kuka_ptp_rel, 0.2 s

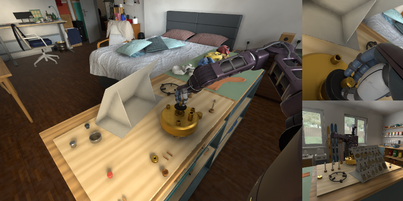R joints 117 62 -121 127 58 -75 92, 471 -240 165, 0 0 -100, 93 -37 0, 15, tips 10 25 104, 20 54 105, 4 51 105, -9 35 47, -18 35 43. Torso joints 683. Base. Camera 179 257 573, 57 -58 -58, -72 -70 -1

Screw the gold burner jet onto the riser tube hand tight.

PTP_REL {A1 -0.01, A2 0.08, A3 0.02, A4 0.01, A5 -0.01, A6 0.02, A7 -0.06}
GRIP(23.4)
SET_thumb({thumb_x 0.9, thumb_y -1.6, thumb_z 0.0})
SET_middle({middle_x 0.5, middle_y 2.9, middle_z 0.1})
SET_ring({ring_x -0.1, ring_y -1.2, ring_z 4.6})
SET_little({little_x -0.4, little_y -1.6, little_z 3.7})
